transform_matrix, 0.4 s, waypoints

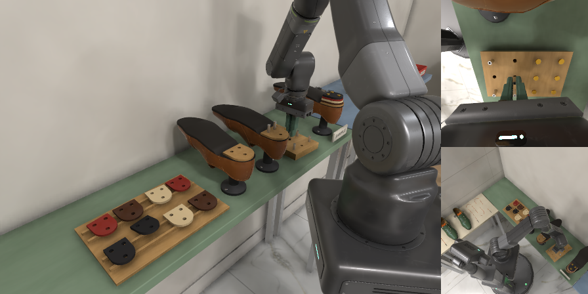R 179 -453 53, 0 0 -100, 78 -63 0, 7. Camera 305 464 519, 10 -86 -50, -99 -12 0
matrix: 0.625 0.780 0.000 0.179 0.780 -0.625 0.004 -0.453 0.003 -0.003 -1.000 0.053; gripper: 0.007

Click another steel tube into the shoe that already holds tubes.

matrix: 0.625 0.780 0.000 0.211 0.780 -0.625 0.003 -0.348 0.002 -0.001 -1.000 0.160; gripper: 0.000
